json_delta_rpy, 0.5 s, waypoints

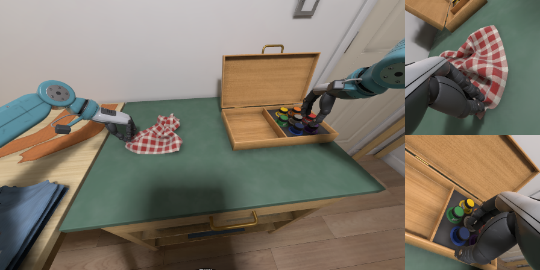R 532 -393 131, 0 0 -100, 96 -26 0, 44, tips 15 17 124, 21 77 125, 4 76 125. L 618 228 23, 1 -1 -100, -31 95 -1, 0, tips 14 -36 125, 23 -48 125, 4 -48 125. Base. Head -7 45. Camera 228 -10 394, 70 -9 -70, -12 -99 0

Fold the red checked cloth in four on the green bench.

{"right": {"position": {"x": -0.2, "y": 0.1, "z": 0.4}, "thumb": {"thumb_x": 0.0, "thumb_y": 0.1, "thumb_z": 0.0}, "middle": {"middle_x": 0.0, "middle_y": 0.1, "middle_z": 0.0}}, "left": {"position": {"x": 0.6, "y": 0.3, "z": 36.8}, "thumb": {"thumb_x": 2.3, "thumb_y": -16.7, "thumb_z": -5.9}, "index": {"index_x": -2.8, "index_y": 9.6, "index_z": -3.7}, "middle": {"middle_x": 1.3, "middle_y": 4.5, "middle_z": -1.8}}, "base": {"forward": 0.0, "left": -0.1, "turn_left": 0.0}, "head": {"pan": 0.1, "tilt": 0.0}}
